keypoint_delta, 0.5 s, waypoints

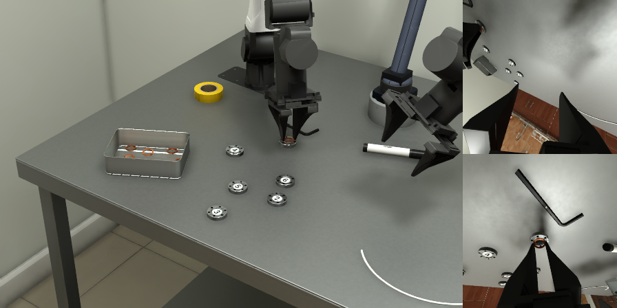R 106 750 1277, 7 95 -31, 98 -1 20, 20. L 279 674 1083, -64 77 -4, 54 40 -74, 75. Camera 771, 0 53 85, 100 0 0

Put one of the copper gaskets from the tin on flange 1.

R499500507509500501490500496 L500500500500500500500500500
